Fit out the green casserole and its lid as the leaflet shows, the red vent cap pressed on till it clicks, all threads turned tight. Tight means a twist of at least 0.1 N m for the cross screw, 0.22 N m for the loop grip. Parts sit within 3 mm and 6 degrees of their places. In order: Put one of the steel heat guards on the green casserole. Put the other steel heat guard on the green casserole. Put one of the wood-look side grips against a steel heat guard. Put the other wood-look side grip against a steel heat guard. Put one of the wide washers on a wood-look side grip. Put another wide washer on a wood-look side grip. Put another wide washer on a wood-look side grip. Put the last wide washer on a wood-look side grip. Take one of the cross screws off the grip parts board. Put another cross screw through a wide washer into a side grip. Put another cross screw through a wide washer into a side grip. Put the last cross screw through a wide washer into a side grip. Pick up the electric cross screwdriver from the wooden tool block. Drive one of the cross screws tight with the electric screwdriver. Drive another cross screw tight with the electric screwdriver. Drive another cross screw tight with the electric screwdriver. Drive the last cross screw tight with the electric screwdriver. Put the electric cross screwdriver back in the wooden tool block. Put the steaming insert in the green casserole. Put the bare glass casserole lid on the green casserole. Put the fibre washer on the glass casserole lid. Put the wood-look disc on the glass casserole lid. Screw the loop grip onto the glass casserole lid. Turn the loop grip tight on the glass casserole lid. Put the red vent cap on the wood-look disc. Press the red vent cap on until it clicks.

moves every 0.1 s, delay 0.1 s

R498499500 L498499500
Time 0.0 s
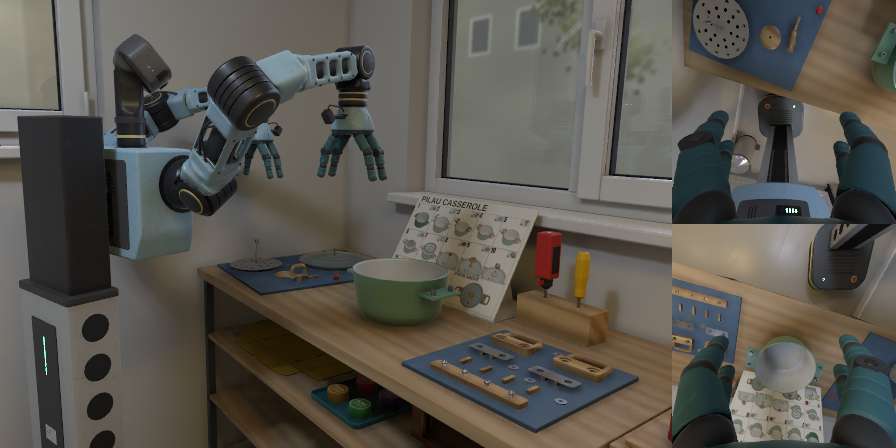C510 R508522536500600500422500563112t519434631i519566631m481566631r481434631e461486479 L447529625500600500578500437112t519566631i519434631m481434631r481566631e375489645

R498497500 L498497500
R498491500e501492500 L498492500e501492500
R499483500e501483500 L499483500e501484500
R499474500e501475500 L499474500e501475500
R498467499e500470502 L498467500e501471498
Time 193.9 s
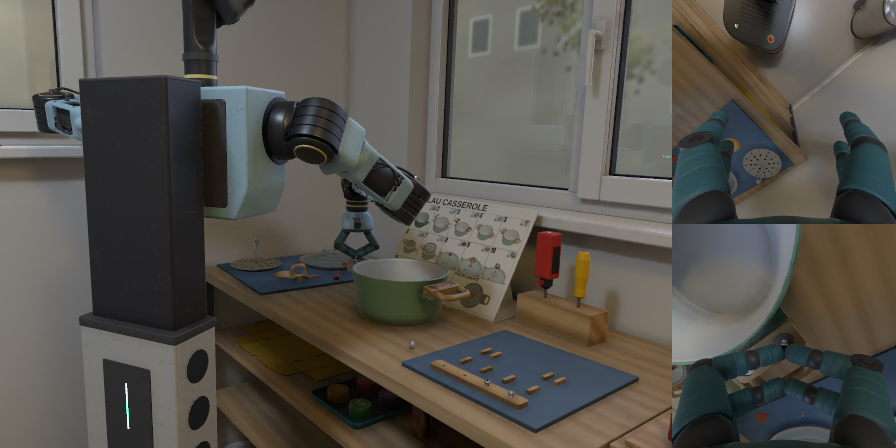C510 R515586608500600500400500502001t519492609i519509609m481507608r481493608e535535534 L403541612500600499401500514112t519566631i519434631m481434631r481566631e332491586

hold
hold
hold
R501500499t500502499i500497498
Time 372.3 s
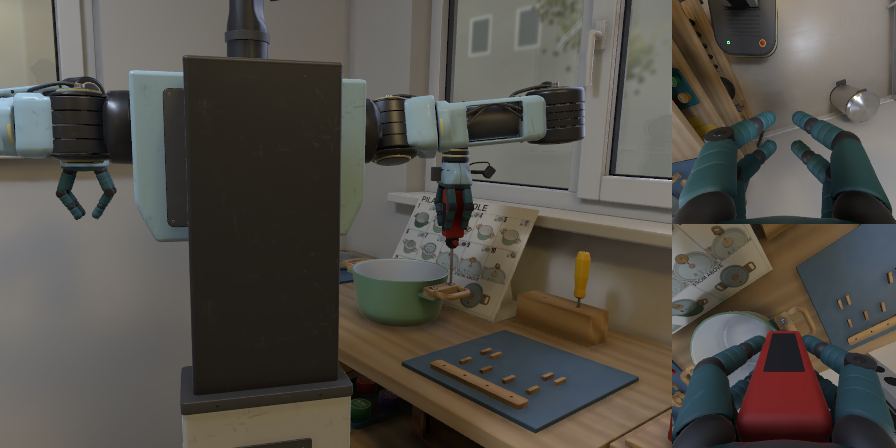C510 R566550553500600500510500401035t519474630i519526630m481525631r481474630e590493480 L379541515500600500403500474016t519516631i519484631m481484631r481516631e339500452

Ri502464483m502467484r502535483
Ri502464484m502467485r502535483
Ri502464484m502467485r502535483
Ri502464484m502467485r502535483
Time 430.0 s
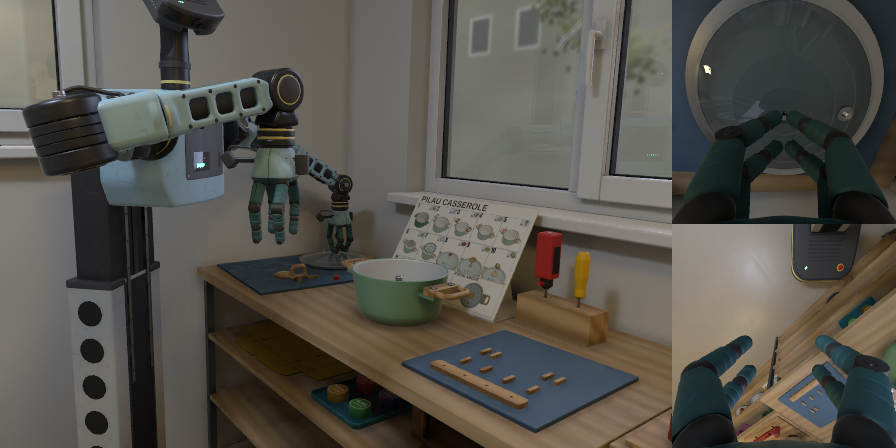C510 R475541468500600500518500598065t519459631i519540631m481540631r481460631e416504423 L506599710500600500448500586004t519510632i519491632m481493631r481508631e449507673

Lt500492497i500511496m500507496r500493496
Lt500487494i500519492m500515492r500485492
Lt500484492i500523487m500521488r500480488
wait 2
L499492499t500487494i500519490m500516491r500484492
L499485499t500491496i500513494m500509495r500491495
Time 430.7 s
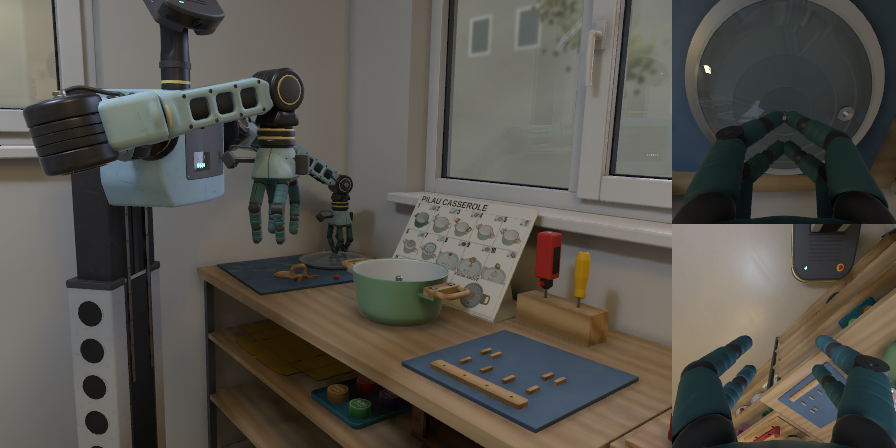C510 R475541468500600500518500598065t519459631i519540631m481540631r481460631e416504423 L506599710500600500448500586000t519508631i519493631m481495630r481506630e449507673

L499473499500501500500t500493497i500510495m500507496r500493497
L499462499500503500500t500491496i500513494m500510495r500490495
L499447499500506500500t500490496i500516492m500512494r500488494
L498438499500507500500t500488495i500518491m500514493r500486493
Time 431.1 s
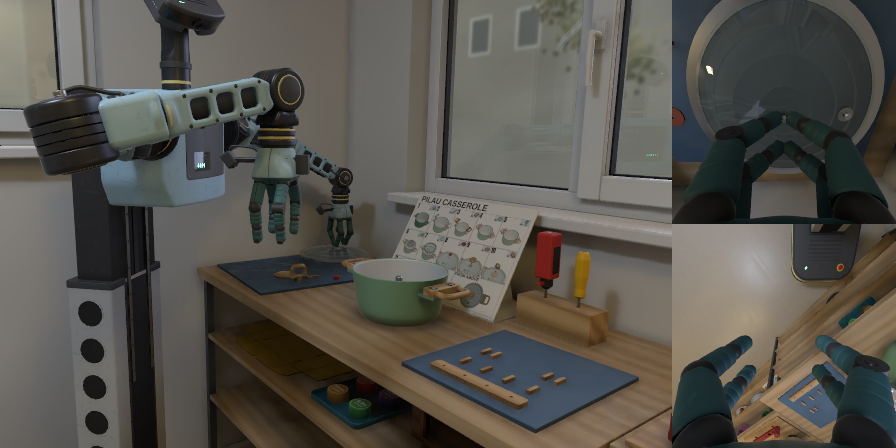C510 R475541468500600500518500598065t519459631i519540631m481540631r481460631e416504423 L506589710501600500451500587000t519508631i519492631m481494630r481506630e446502674

L498432499500508500500t500487494i500520489m500516491r500484491e480479504
L498429499499509500500t500486493i500522488m500518490r500482490
L499429499499509500500t500485493i500523487m500519489r500481490
L499429499499509501500
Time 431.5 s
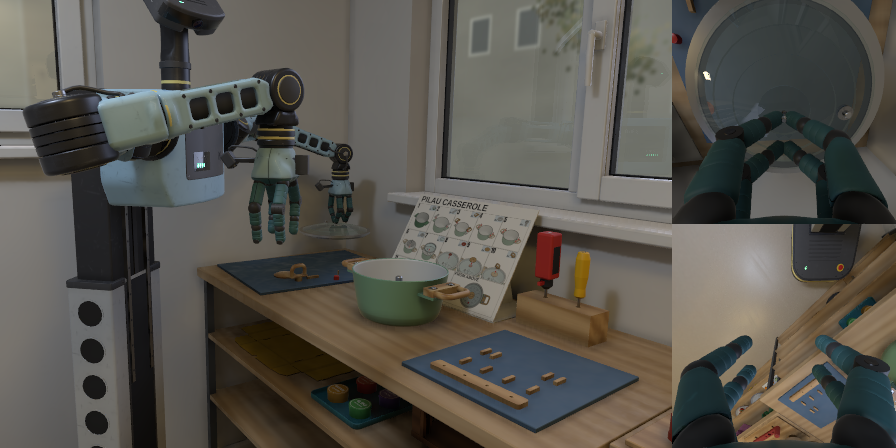C510 R475541468500600500518500598065t519459631i519540631m481540631r481460631e416504423 L506568710501600500459500591000t519508631i519492631m481495630r481505630e439495675

L499429499500509501500i500523487
L498429499500509501500
L498429498500508500500
L499434494499508500500
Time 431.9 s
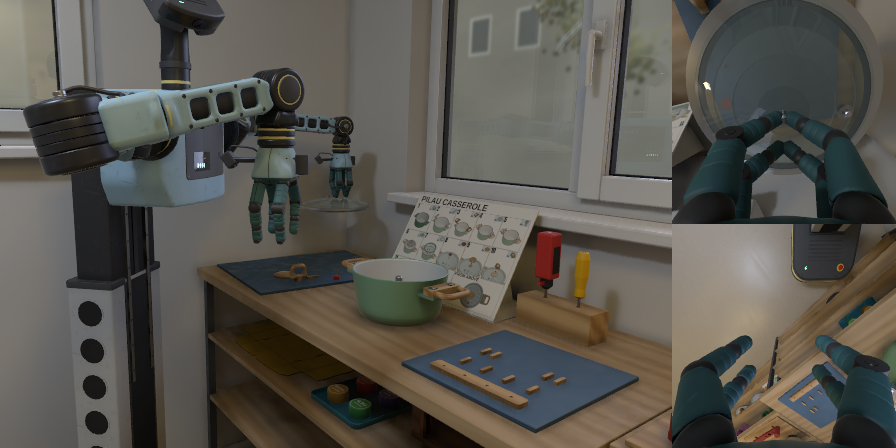C510 R476541468500600500518500598065t519459631i519540631m481540631r481460631e416504423 L506546710501600501468500595000t519508631i519492631m481495630r481505630e437492675

L503453477499508500500
L507477457499509500500
L510497442500509500500
L510507435500509500500e493499501
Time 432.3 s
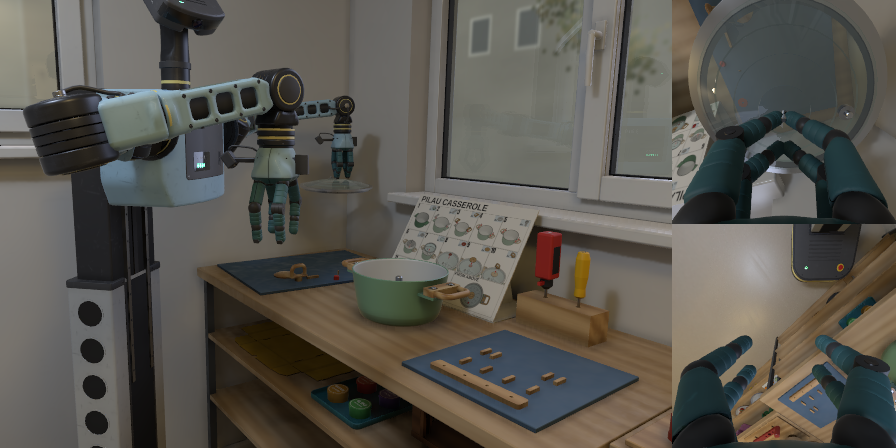C510 R475541468500600500518501598065t519459631i519540631m481540631r481460631e416504423 L508535700501600501477500597000t519508631i519492631m481495630r481505630e435490675

L510512432499509501500
L510513432499509501500
L511513432499509500500
L511513432499509500500
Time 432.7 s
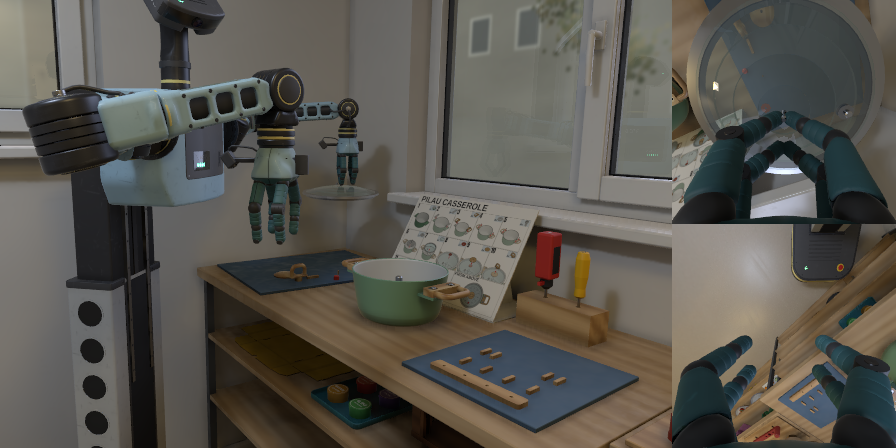C510 R475541468500600500518500598065t519459631i519540631m481540631r481460631e416503423 L511540679500600501486499599000t519507631i519492631m481495630r481505630e435490675

L511513432498509500500
L511513432498509500500
L513513433498508500500
L515513434499508500500
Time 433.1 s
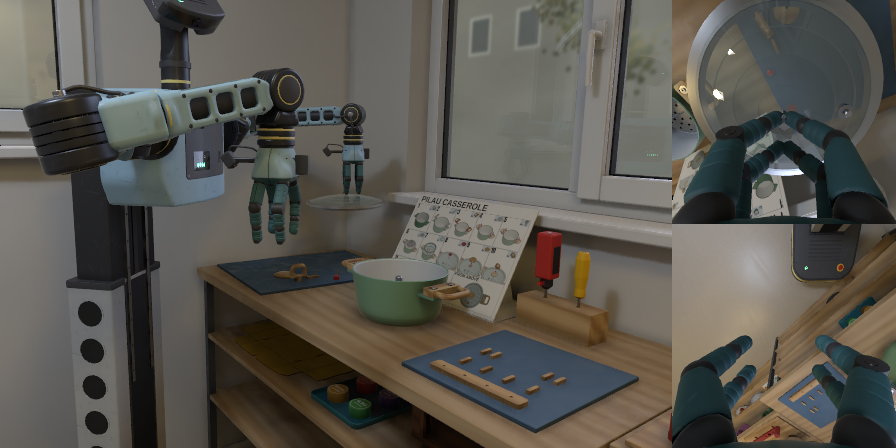C510 R475541468500600500518500598065t519459631i519540631m481540631r481460631e416503423 L515545658501600500496500600000t519507631i519492631m481495630r481505630e440493675

L519513435499509500500
L524513437499509500500
L528512439499509500500
L531512441500508500500
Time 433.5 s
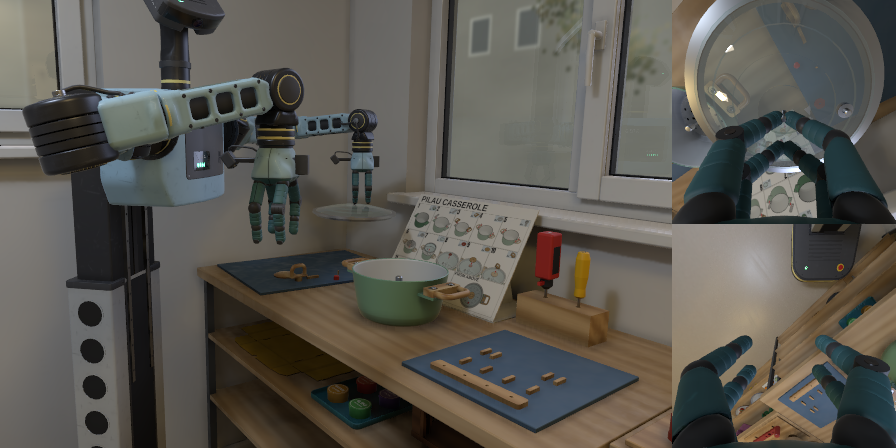C510 R475541468500600500518500598065t519459631i519540631m481540631r481460631e416503423 L522549638500600500506500600000t519507631i519492631m481495630r481505630e454503672

L533512442500508500500
L534512442500509500500
L533512444500509499500
L531511448500508499500
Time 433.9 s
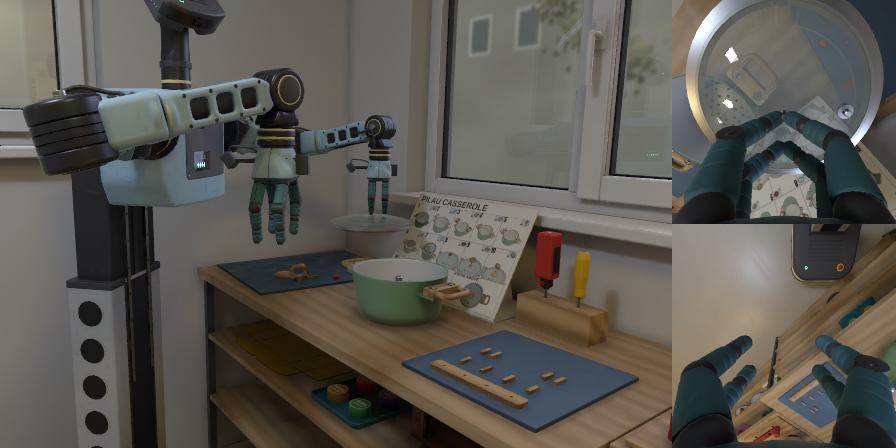C510 R476541468500600500518500598065t519459631i519540631m481540631r481460631e416503423 L533554620500600500515500599000t519507631i519492631m481495630r481505630e470514661

L526509456500506499500
L520507466500505499500
L512504478
hold
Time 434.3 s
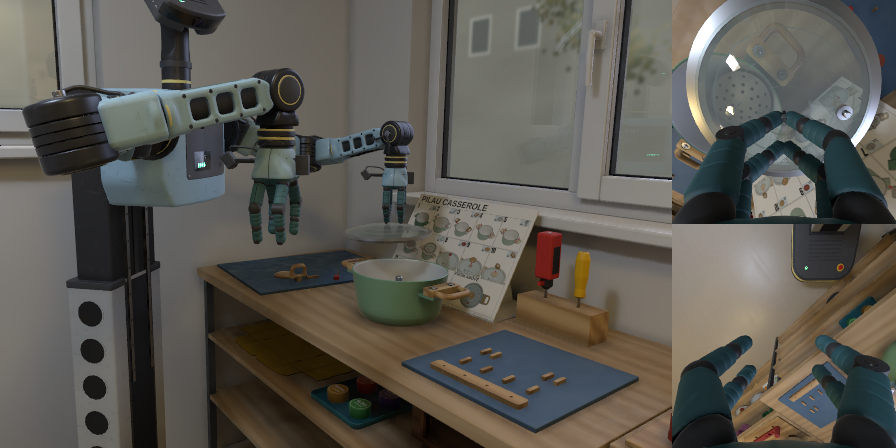C510 R476541468500600500518500598065t519459631i519540631m481540631r481460631e416503423 L541557607500600500521500598000t519507631i519492631m481495630r481505630e480518651

hold
hold
hold
hold
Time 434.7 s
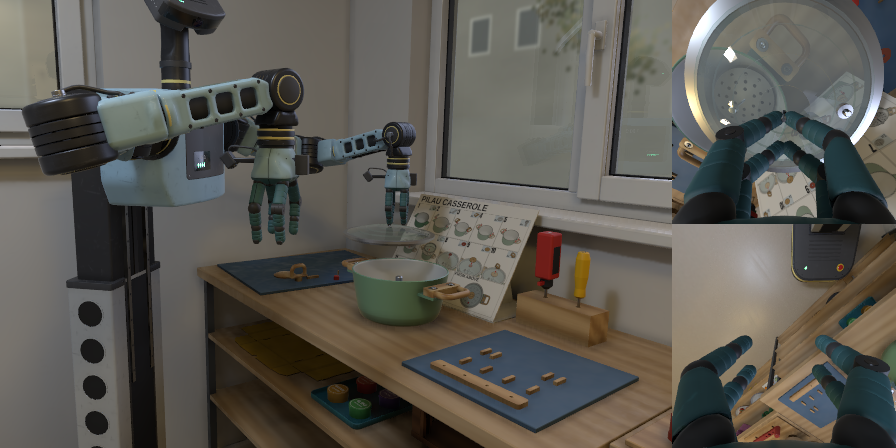C510 R475541468500600500518500598065t519459631i519540631m481540631r481460631e416503423 L541558606501600500522500598000t519507631i519492631m481495630r481505630e480518650

hold
hold
L498497501
hold
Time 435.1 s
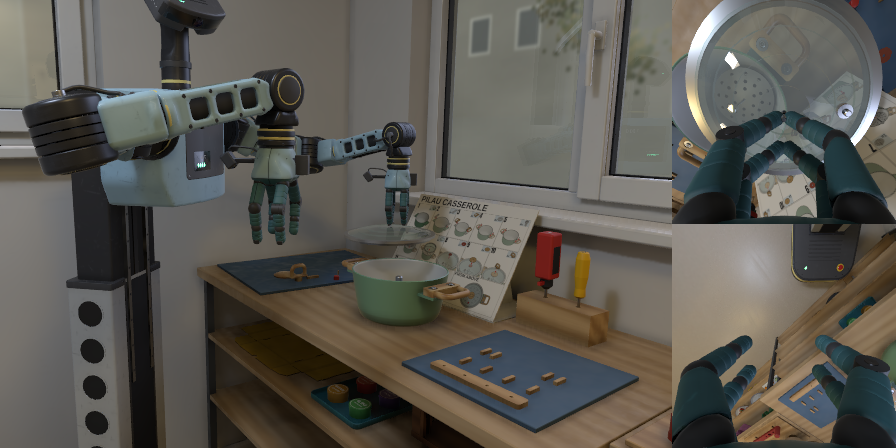C510 R475541468500600500518500598065t519459631i519540631m481540631r481460631e416503423 L541558606501600500522500598000t519507631i519492631m481495630r481505630e480518650

L498498501
hold
hold
hold
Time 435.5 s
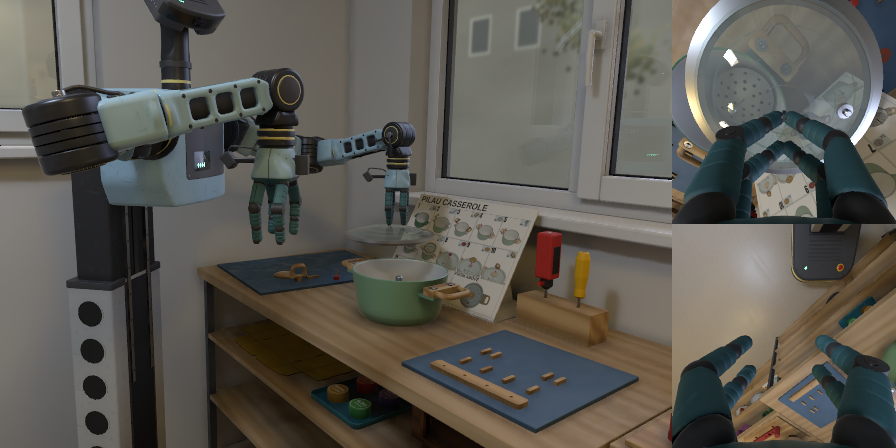C510 R475541468500600500518500598065t519459631i519540631m481540631r481460631e416503423 L541558606501600500522500598000t519507631i519492631m481495630r481505630e480518651

hold
hold
hold
hold
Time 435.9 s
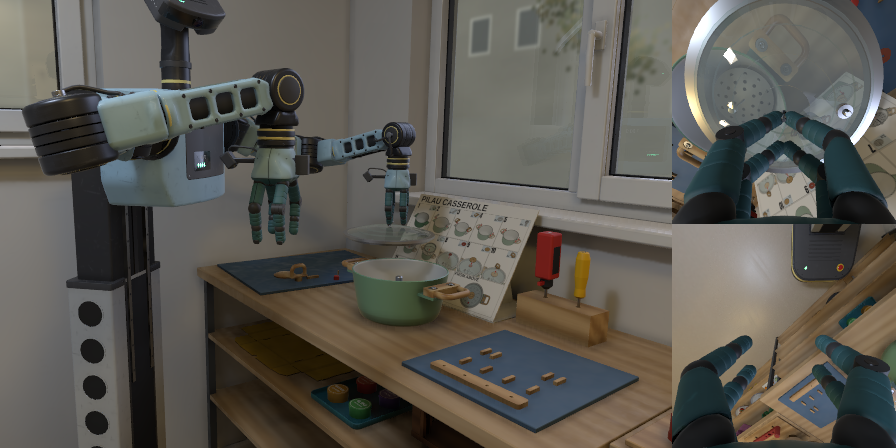C510 R475541468500600500518500598065t519459631i519540631m481540631r481460631e416503423 L541558606501600500522500598000t519507631i519492631m481495630r481505630e480518651

L500499492
L501501483
L502504471
L503507463
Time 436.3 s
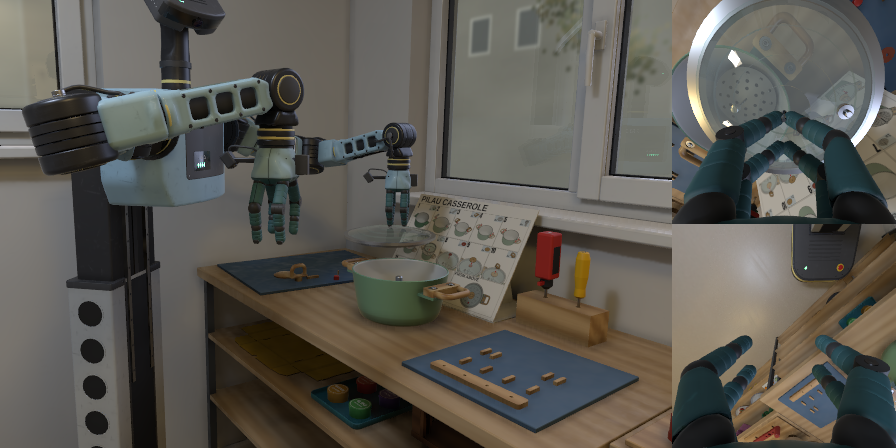C510 R475541468500600500518500598065t519459631i519540631m481540631r481460631e416503423 L542559602501600500522500598000t519507631i519492631m481495630r481505630e482519648

L504508457
L504509454
L505509453500499500500
L504509454
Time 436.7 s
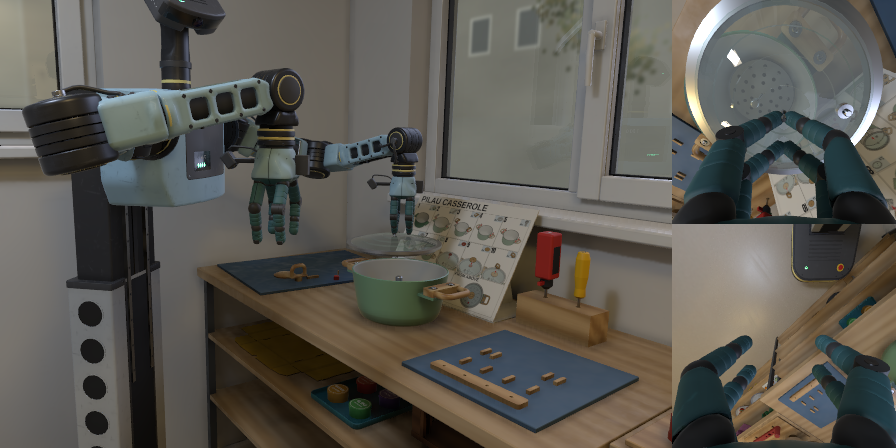C510 R475541468500600500518500598065t519459631i519540631m481540631r481460631e416503423 L544562588500600500521500598000t519507631i519492631m481495630r481505630e487521639

L503511461
L502514470
L500516482
L499515491
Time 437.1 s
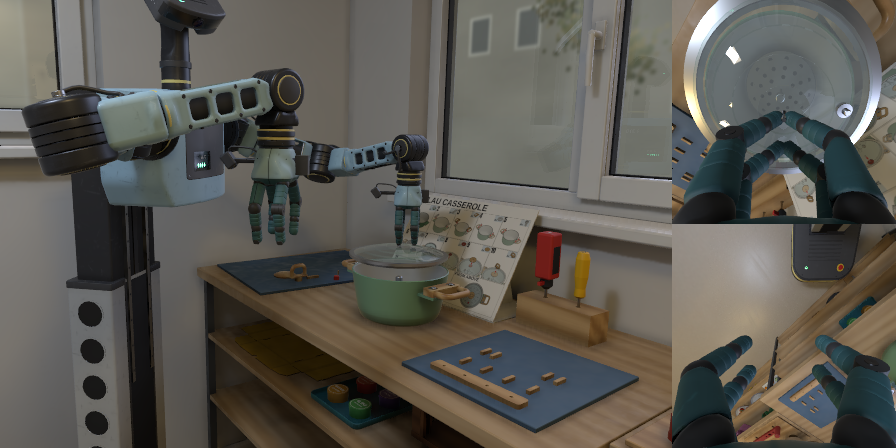C510 R475541468500600500518500598065t519459631i519540631m481540631r481460631e416503423 L545567577500600500521500598000t519507631i519492631m481495630r481505630e490523630

L499510497
L499505500
hold
hold
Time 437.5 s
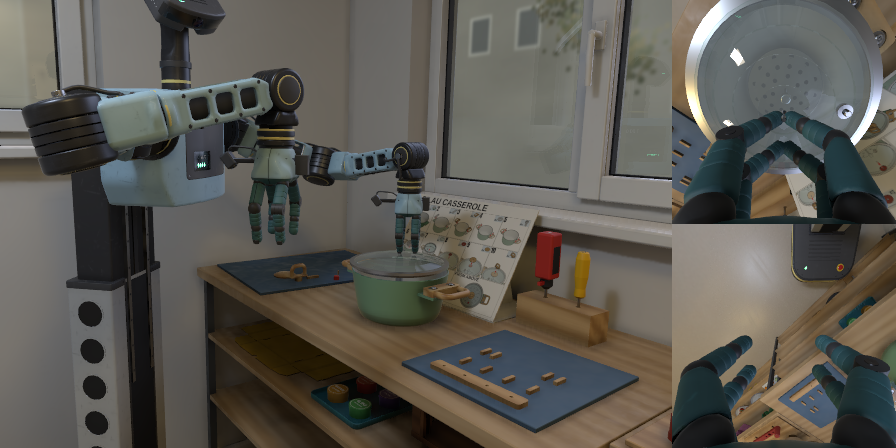C510 R475541468500600500518500598065t519459631i519540631m481540631r481460631e416503423 L545570576500600500521500598000t519507631i519492631m481495630r481505630e490524629

hold
Lt500487493i500524486
L498498501
L498500501
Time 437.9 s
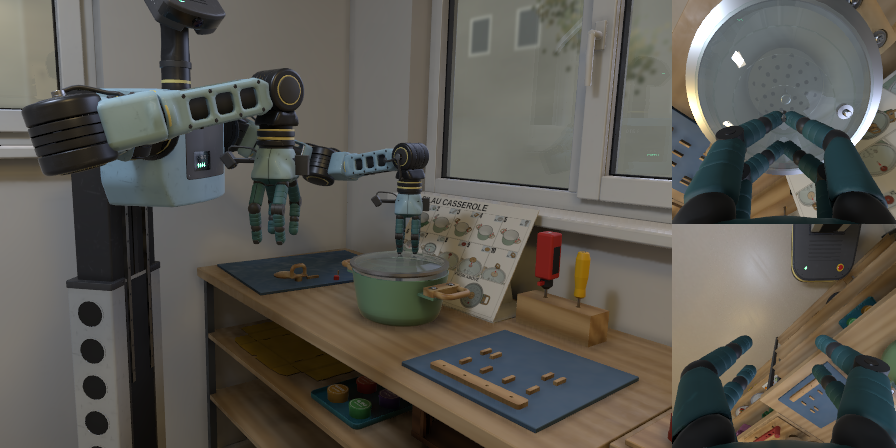C510 R475541468500600500518500598065t519459631i519540631m481540631r481460631e416503423 L545570576501600500521500598000t519508631i519492631m481495630r481505630e490524630

L498501501
L499502501
L499502501
L499501501
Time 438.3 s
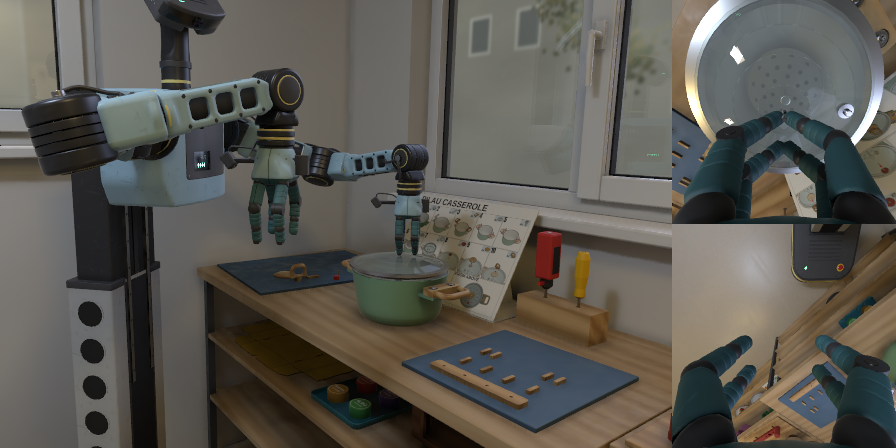C510 R475541468500600500518500598065t519459631i519540631m481540631r481460631e416503423 L545571576500600500521500598000t519508631i519492631m481495630r481505630e490525630

hold
L498500501
hold
L499500500
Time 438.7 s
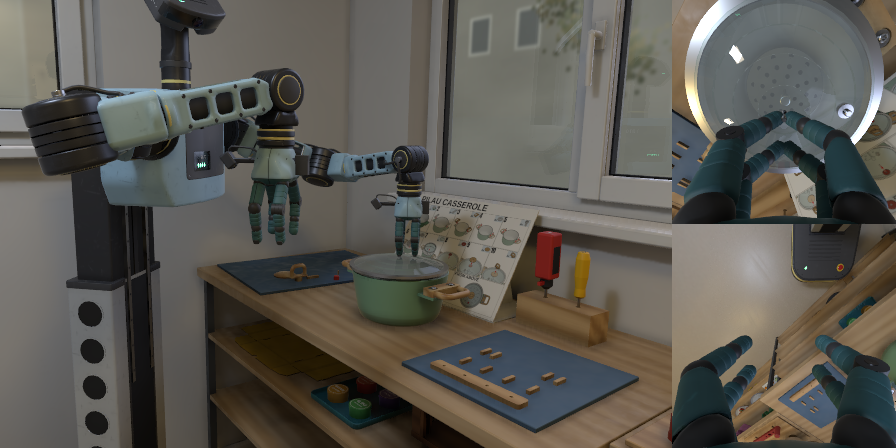C510 R475541468500600500518500598065t519459631i519540631m481540631r481460631e416503423 L545572577500600500521500598000t519508631i519493631m481495630r481505630e489525630

L499500500
L499502500
L498502500
L498502500
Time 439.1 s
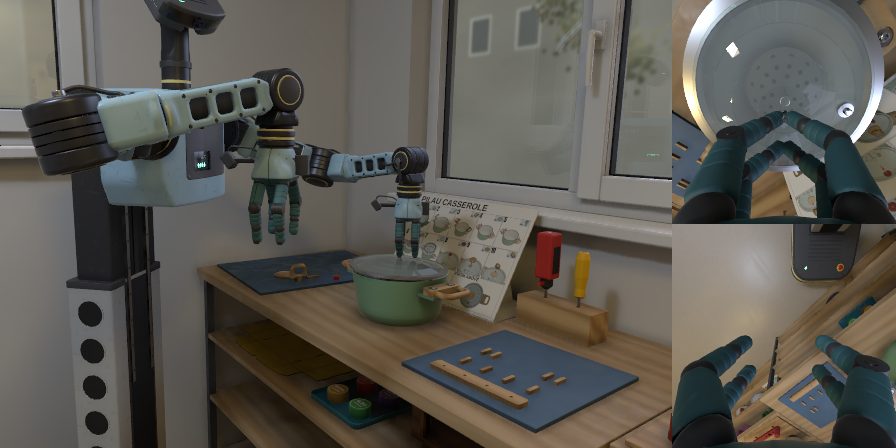C510 R475541468500600500518500598065t519459631i519540631m481540631r481460631e416503423 L545573576500600500521500598000t519508631i519493631m481495630r481505630e489525630

hold
hold
L499498501
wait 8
L500499500
hold
L501499501
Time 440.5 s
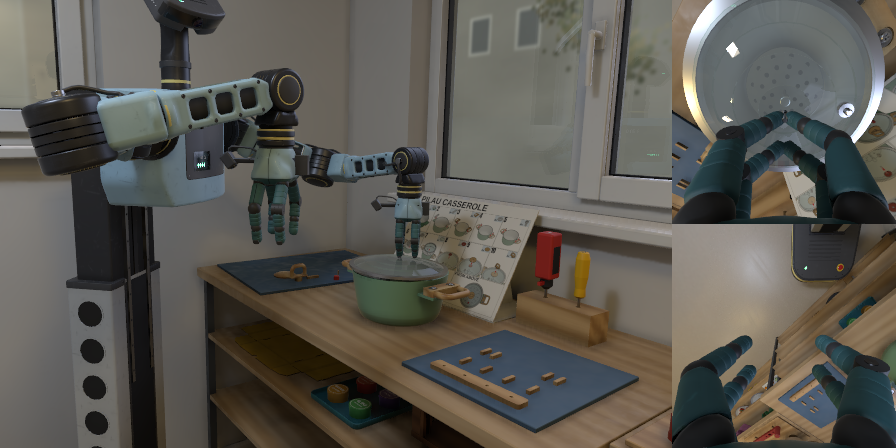C510 R475541468500600500518500598065t519459631i519540631m481540631r481460631e416503423 L545573576500600500521500598000t519508631i519493631m481495630r481505630e490525629

L500500501
hold
L499501501
hold
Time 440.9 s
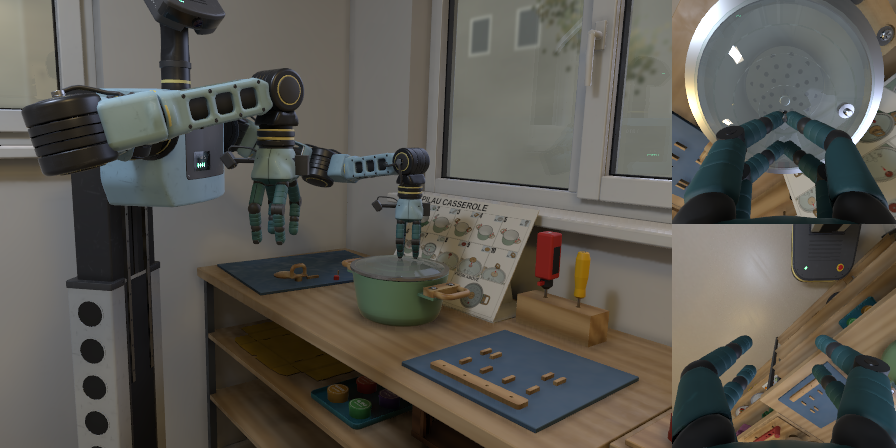C510 R476541468500600500518500598065t519459631i519540631m481540631r481460631e416503423 L545573577500600500521500598000t519509631i519493631m481495630r481505630e490525629

L499500500
L499499500
Lt500485493i499522487
hold
hold
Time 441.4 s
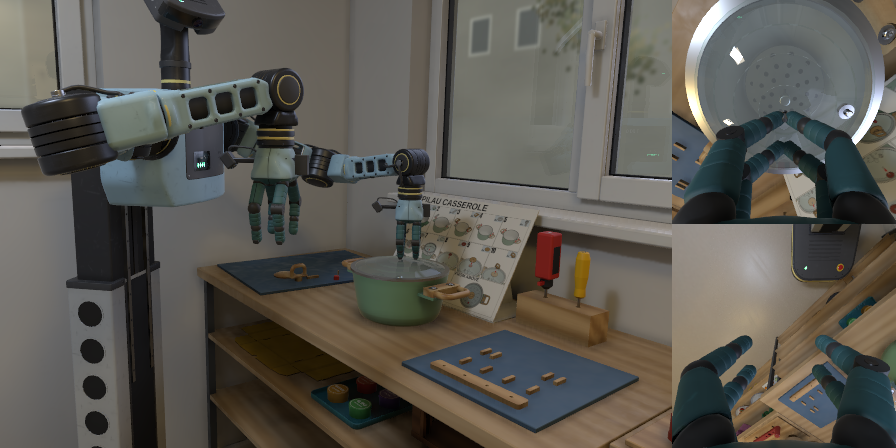C510 R475541468500600500518500598065t519459631i519540631m481540631r481460631e416503423 L545574576500600500521500598000t519509631i519492631m481494630r481506630e490525629

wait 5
L499500501t500489495i500517491m500515492r500486492
Lt500496499i500506498m500505498r500495498
Lt500501500i500499500m500499500r500501500
Lt500503500i500497500m500497500r500503500
Lt500505500i500495500m500495500r500505500
Lt500510499i500490499m500490500r500510500
Lt500508500
Lt500505500i500494500m500492501r500508501
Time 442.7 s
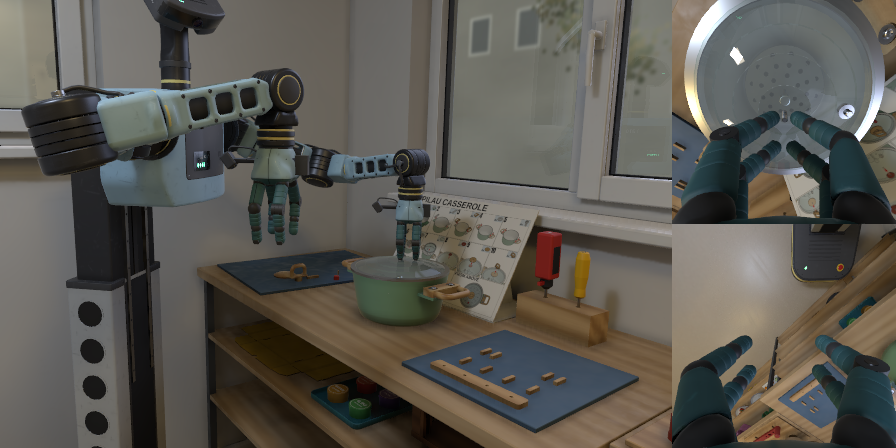C510 R475541468500600500518500598065t519459631i519540631m481540631r481460631e416503423 L545574576500600500521500598018t519518631i519484631m481486630r481514630e490525629

Lt500501500
hold
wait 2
L497499501499503500500
L496499501499506500500
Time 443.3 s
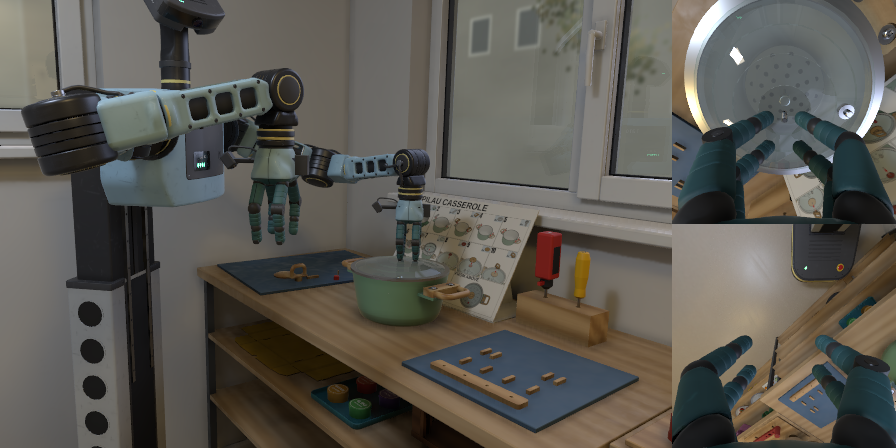C510 R475541468500600500518500598065t519459631i519540631m481540631r481460631e416503423 L545574576500600500521500598021t519519631i519482631m481482631r481518631e490525629

L496499499500514500500
L496499498500521500500
L496499496500531500500
L496499495500539500500
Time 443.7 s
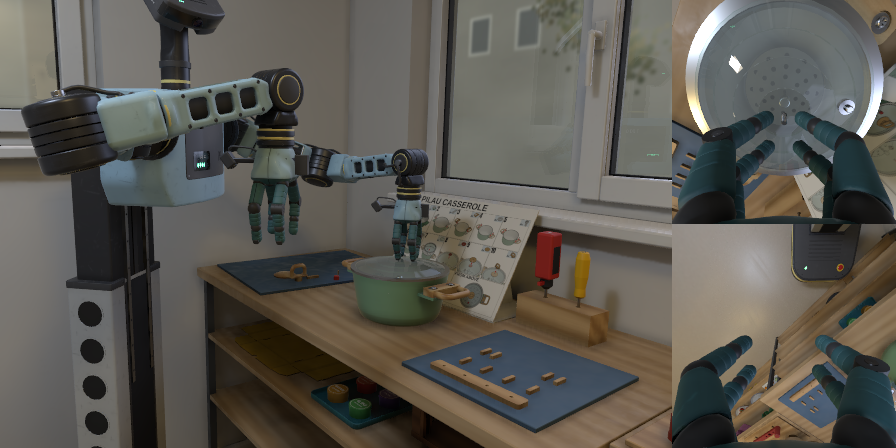C510 R475541468500600500518500598065t519459631i519540631m481540631r481460631e416503423 L544574576500600500540500591021t519519631i519482631m481482631r481518631e490525630

L495499494500546500500
L494499494500550500500
L492500495500552500500
L492500496500552500500
